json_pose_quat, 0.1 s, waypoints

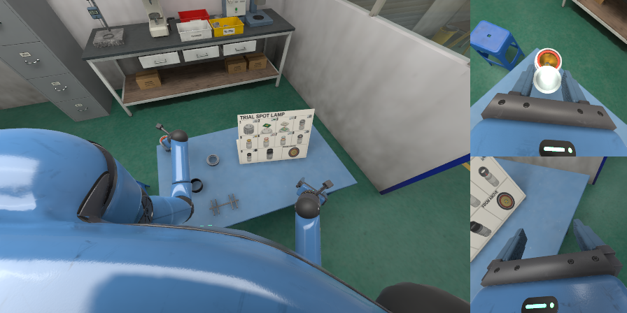R 452 -237 159, 70 -30 -64, -39 -92 0, 94. L 502 558 132, 26 68 -68, 93 -36 0, 55. Base. Camera 96 22 849, 50 16 -85, 31 -95 0
{"right": {"position": [0.452, -0.237, 0.159], "rotation": [0.084, 0.889, -0.180, 0.413], "gripper": 0.094}, "left": {"position": [0.502, 0.558, 0.132], "rotation": [0.227, -0.755, -0.520, -0.329], "gripper": 0.055}, "base": [0.000, 0.000, 0.000]}

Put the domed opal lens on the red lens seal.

{"right": {"position": [0.452, -0.236, 0.160], "rotation": [0.082, 0.888, -0.181, 0.415]}, "left": {"position": [0.504, 0.560, 0.132], "gripper": 0.045}}
